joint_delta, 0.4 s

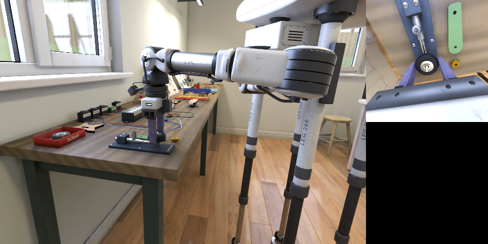R joints -76 94 83 128 82 93 -25, 605 78 45, -1 0 -100, -46 -89 0, 54. Torso joints 513. Base. Camera 673 672 252, -23 -94 -26, -97 24 2

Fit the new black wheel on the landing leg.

R501500502500501500500510 B500500500
